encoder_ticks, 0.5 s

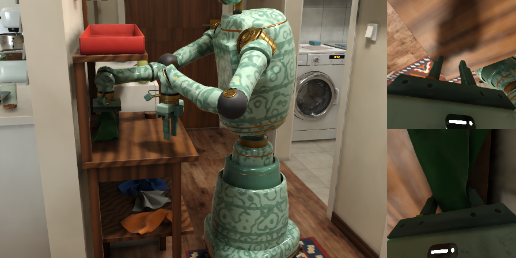R joints 72 -19 -11 27 147 108 77, 625 -27 796, 0 1 -100, 100 0 0, 61. L joints 53 53 -56 125 108 -124 66, 399 234 841, 1 0 -100, -64 -77 0, 39. Torso joints 269. Base. Camera 572 1622 1324, -17 -93 -31, -98 18 0
2866,1834,1924,2350,3717,3281,2920,61,2656,2647,1416,3476,3277,632,2795,39,269,0,0,2048

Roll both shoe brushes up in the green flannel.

2869,1833,1927,2343,3718,3277,2921,58,2656,2646,1416,3475,3277,632,2795,39,269,0,0,2048
